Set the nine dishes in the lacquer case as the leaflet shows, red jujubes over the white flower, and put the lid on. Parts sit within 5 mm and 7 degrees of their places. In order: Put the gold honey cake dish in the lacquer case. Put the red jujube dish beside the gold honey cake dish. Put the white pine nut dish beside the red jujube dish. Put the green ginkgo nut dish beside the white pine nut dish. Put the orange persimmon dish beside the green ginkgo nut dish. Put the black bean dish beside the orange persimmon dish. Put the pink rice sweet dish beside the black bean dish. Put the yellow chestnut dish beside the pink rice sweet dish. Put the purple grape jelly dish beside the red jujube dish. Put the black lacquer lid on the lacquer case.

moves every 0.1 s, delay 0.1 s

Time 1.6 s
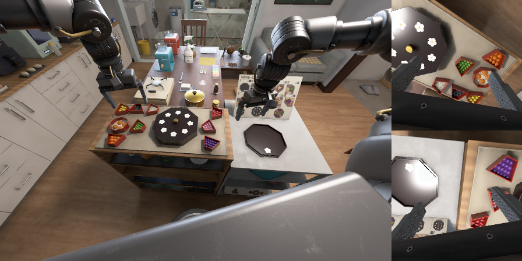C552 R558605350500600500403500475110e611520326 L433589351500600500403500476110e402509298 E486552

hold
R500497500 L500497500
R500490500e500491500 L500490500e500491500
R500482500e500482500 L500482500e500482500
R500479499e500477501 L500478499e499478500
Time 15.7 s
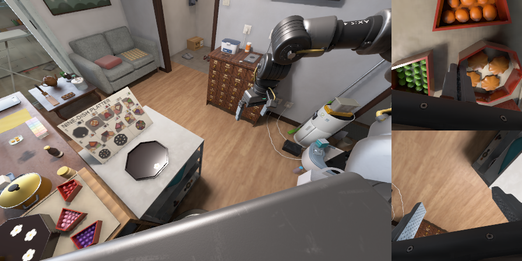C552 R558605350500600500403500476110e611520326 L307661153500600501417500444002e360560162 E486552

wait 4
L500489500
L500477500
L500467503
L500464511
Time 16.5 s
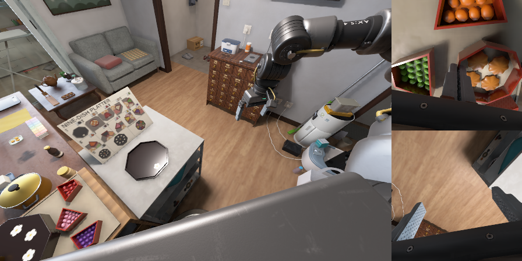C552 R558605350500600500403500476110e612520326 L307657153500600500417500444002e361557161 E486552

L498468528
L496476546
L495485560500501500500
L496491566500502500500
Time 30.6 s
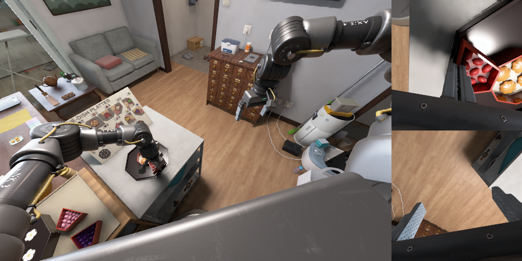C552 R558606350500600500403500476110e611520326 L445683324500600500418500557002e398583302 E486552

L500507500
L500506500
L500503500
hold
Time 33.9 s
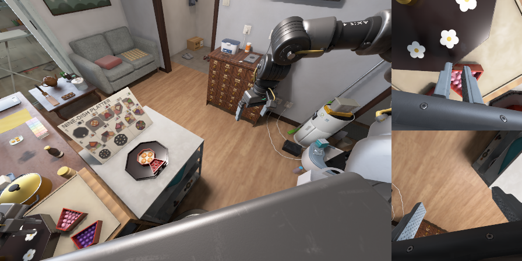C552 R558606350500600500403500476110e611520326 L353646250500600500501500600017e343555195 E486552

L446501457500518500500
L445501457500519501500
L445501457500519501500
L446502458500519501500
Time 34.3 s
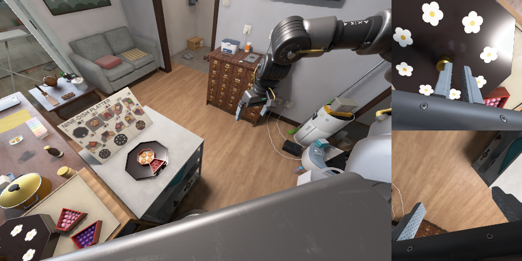C552 R558605350500600500403500476110e611520326 L331647232501600500526499596017e349554180 E486552

L445502459500518501500e501498498
L444502457499517501500e498498506
L445503458500515501500e494498513
L447504459500511501500e490499522
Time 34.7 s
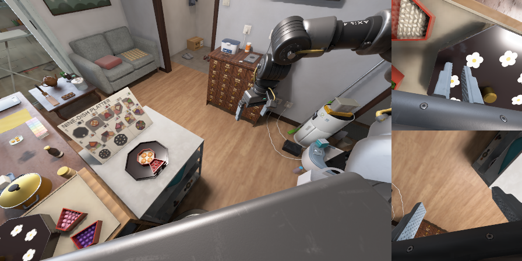C552 R558605350500600500403500476110e611520326 L309647214501600500549499587017e350553178 E486552

L449505462500508501500e488503533
L458506469e486507536
L469506479499502501500e489510534
L483504490
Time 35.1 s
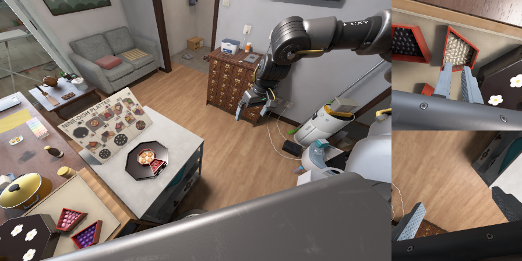C552 R558606350500600500403500476110e611520326 L290649198501600501559499581017e345554189 E486552

L493502497
hold
hold
hold
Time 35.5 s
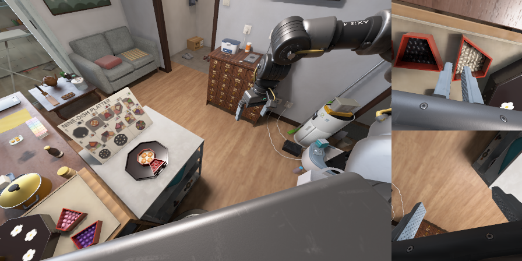C552 R558605350500600500403500476110e611520326 L285650195500600500559500580017e344556195 E486552

hold
hold
L500500501
hold
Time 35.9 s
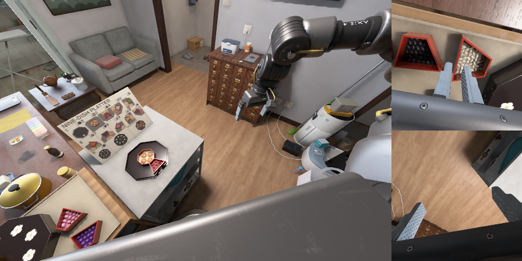C552 R558605350500600500403500476110e611520326 L285650195500600500559500580017e344556194 E486552

hold
hold
L501506500
L501512500
L500519501
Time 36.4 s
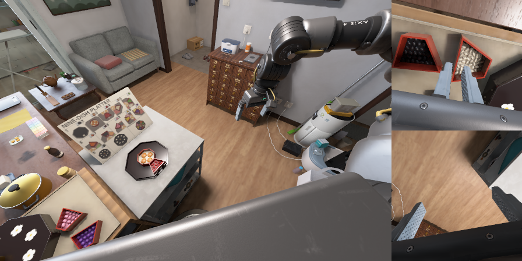C552 R558605350500600500403500476110e611520326 L286652196500600500559500580017e344556195 E486552

L500522501
L500520500
L500514499500500501483
L501508500
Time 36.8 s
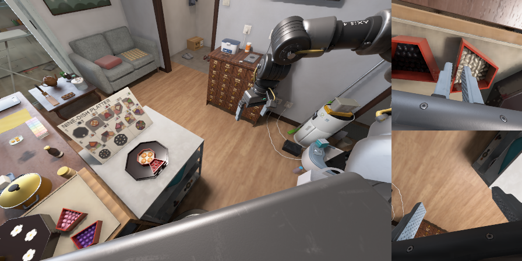C552 R558605350500600500403500476110e611520326 L286660196501600500559500580017e343558198 E486552

hold
hold
L500500500
hold
hold
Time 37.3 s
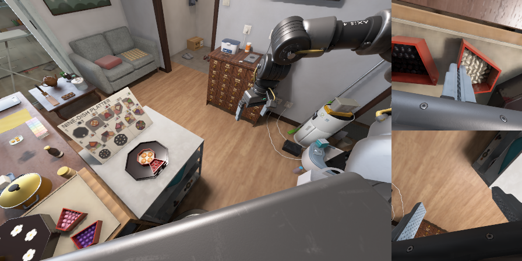C552 R558605350500600500403500476110e611520326 L286661196500600500559500580002e343558198 E486552

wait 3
L500500499
hold
hold
L500488499
L500476500
L504465505
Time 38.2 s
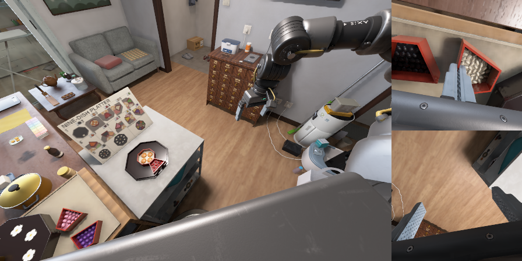C552 R558605350500600500403500476110e611520326 L286660196500600500559501580002e343557197 E486552

L510461511500499499500
L522466525500497499500
L533475539500495499500
L540485549500490499500e507491480
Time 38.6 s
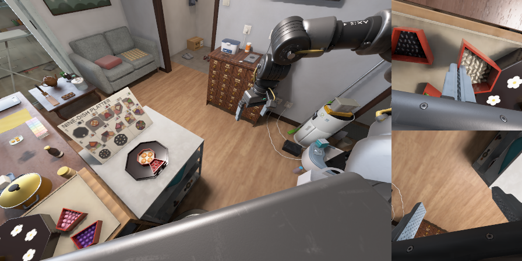C552 R558605350500600500403500476110e611520326 L291645202499600500557501582002e346553188 E486552

L543492553500486499500e503493491
L545497553500481499500e500495499
L546498553501478500500e499497504
L548498553501476500500
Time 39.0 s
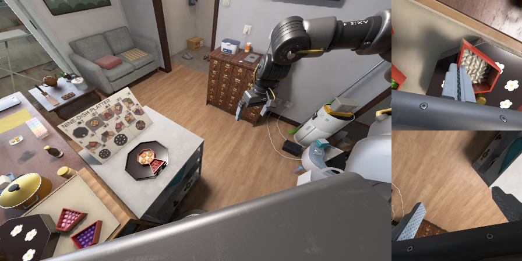C552 R558605350500600500403500476110e611520326 L308642223499600499539501592002e348550183 E486552

L549498552501475499500
L548499551500475499500
L548499551500476499500
L549500551500476499500
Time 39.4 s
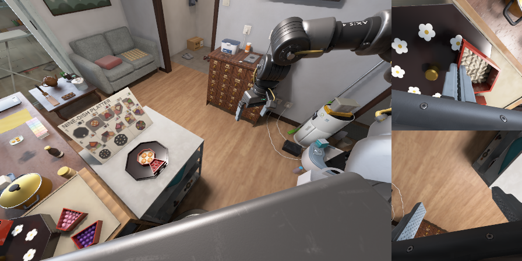C552 R558606350500600500403500476110e611520326 L327641244499600500505500600002e345551189 E486552

L550500550501476499500
L551500548500475499500
L550499547500475500500
L551500547500475500500
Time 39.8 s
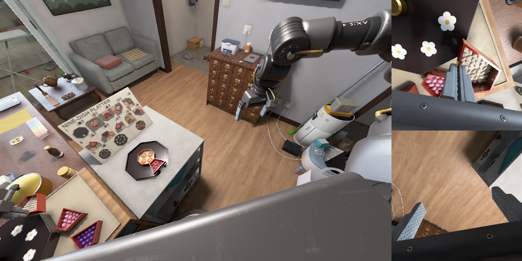C552 R558606350500600500403500476110e611520326 L347641264500600500471500596002e341554205 E486552

L551502546500476499500e499506559
L552505547500476499500e502499564
Re500502500 L552507546501476500500e508491569
L551509543500476500500e513489570
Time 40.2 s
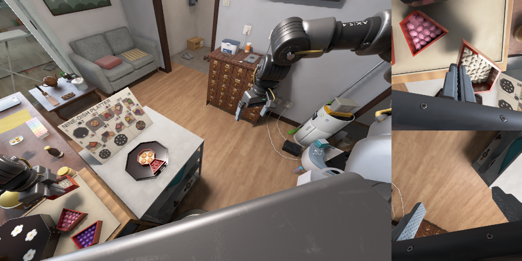C552 R558605350500600500403500476110e611519326 L367642283500600500442500581002e341555229 E486552

L552510543500475500500e520494571
L551514542500475500500e525506567
L552517542501475500500e530512564
L553520541501475500500e534516560
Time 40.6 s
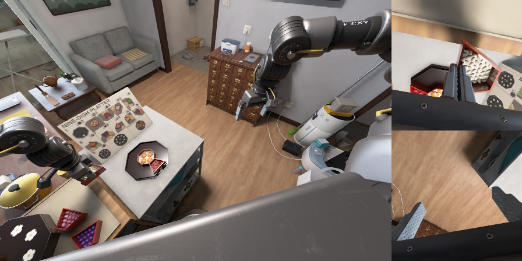C552 R558606350500600500403500476110e611521326 L388648300499600499418500557002e348554258 E486552

L552519539501476500500e538516556
L553518539501476499500
L554519539500476499500
L554519539500476500500
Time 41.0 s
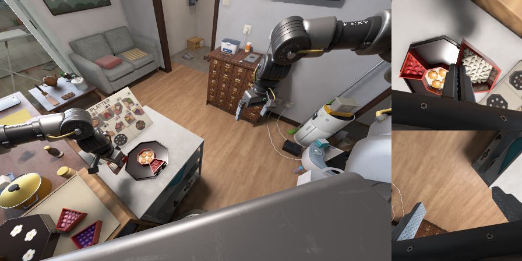C552 R558605350500600500403500476110e611520326 L409655316500600500403500526002e363560281 E486552

L554520538501476500500
L555521537501478500500
L554521536501482500500e557517532
L553520535501487501500
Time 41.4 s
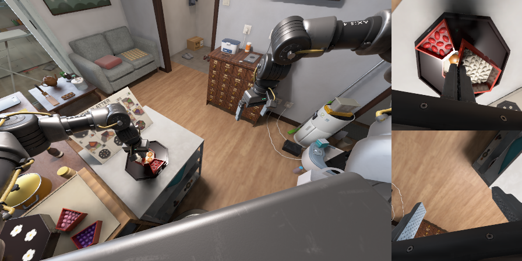C552 R558605350500600500403500476110e611520326 L431664332500600499400500494002e384570298 E486552

L550520532501492500500
L541518525501496500500
L527515518501498500500
L513508510
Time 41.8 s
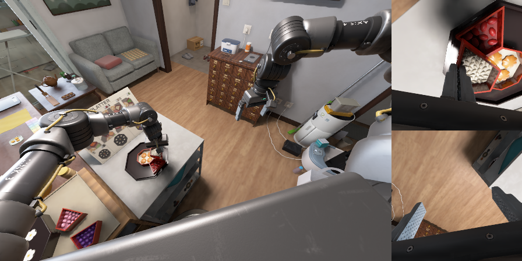C552 R558606350500600500403500476110e611520326 L449672344500600500401500484002e407576307 E486552

hold
hold
hold
hold
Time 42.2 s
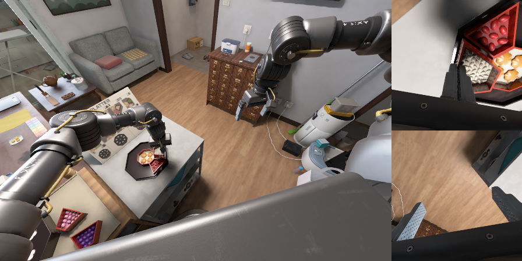C552 R558605350500600500403500476110e611520326 L452673345500600500401500483002e412578308 E486552

L500509500
L500517499
L499519498
L498514499
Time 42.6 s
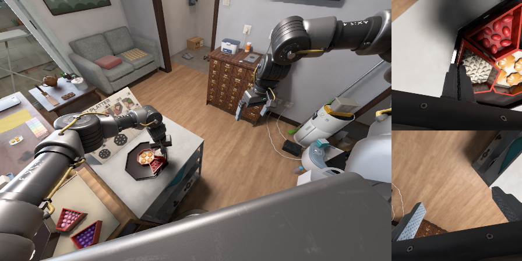C552 R558605350500600500403500476110e611520326 L452677345500600500401500483002e413580308 E486552

L497510500
L496508500
L498507499
L499507499500499500500
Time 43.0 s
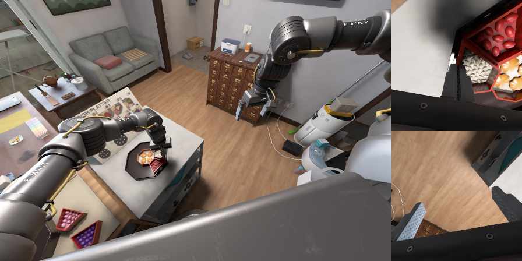C552 R558605350500600500403500476110e611520326 L451681345500600500401500483002e414583307 E486552

L500507500
L500507500
L500507500
L500506500
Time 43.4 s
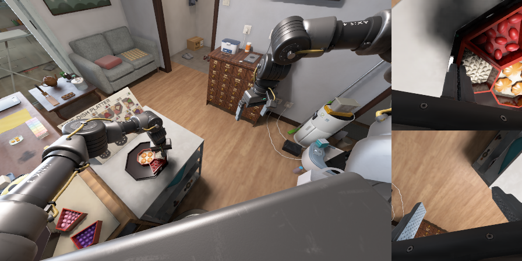C552 R558605350500600500403500476110e611520326 L451685345500600500402500482002e414585306 E486552

hold
hold
L500501500500500500515
hold
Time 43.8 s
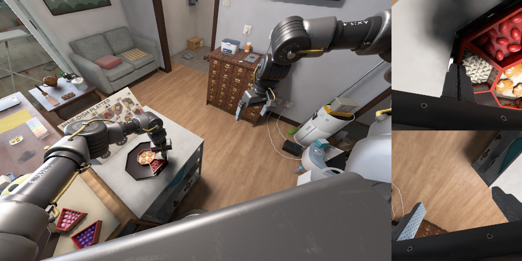C552 R558605350500600500403500476110e611520326 L450686345500600500402500482002e415586306 E486552

hold
hold
L500498499
L499488499
L497477499e489483504
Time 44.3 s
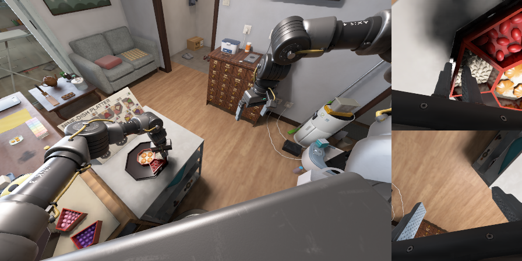C552 R558605350500600500403500476110e611520326 L451686345500600500402500482017e415586306 E486552

L490473492
L479475482
L467478469500499500500
L457479460499498500500
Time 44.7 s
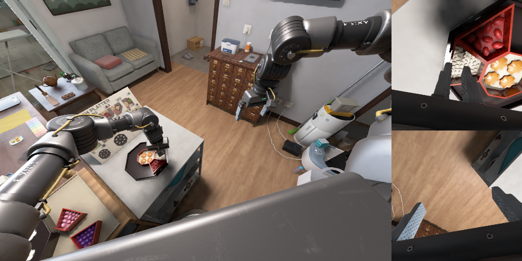C552 R558606350500600500403500476110e611520326 L448678343500600500402500482017e406579306 E486552

L452479455499497500500e439486473
L451479454499496500500e441484469
L453480453500495500500e444484465
L454481452499494500500
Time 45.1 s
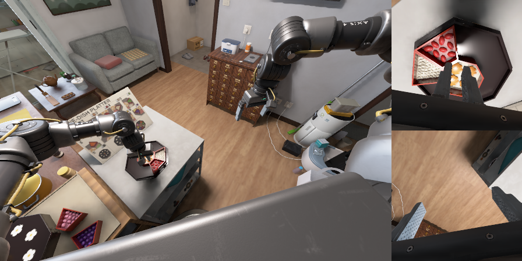C552 R558606350500600500403500476110e612520326 L429668325500600501402500479017e383574296 E486552

L453481452499494500500
L453482452499494500500e454477456
L454482451499494500500e457473453
L454481450499494500500
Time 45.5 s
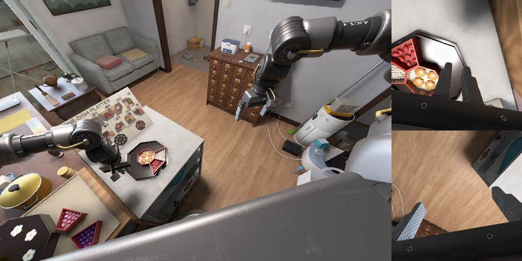C552 R558606350500600500403500476110e611520326 L413661308500600501404500472017e362568279 E486552

L455481449499494500500
L455482449499494500500
L457484449500494500500
L457485449500495500500
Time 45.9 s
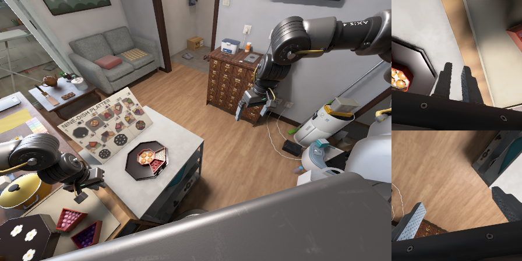C552 R558606350500600500403500476110e611520326 L392653286500600500407500463017e347560254 E486552

L457486448499495500500
L457487447499494500500
L459488447500494500500
L459489446500494500500
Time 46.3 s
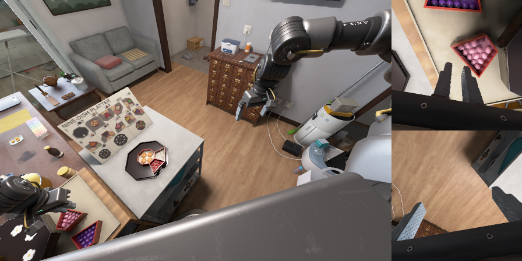C552 R558606350500600500403500476110e611520326 L375647265500600500410500456017e340556221 E486552

L459489445499494500500
L459490445499494500500
Re500500500 L461492445500494500500e524483435
L461495444500494501500e525471447
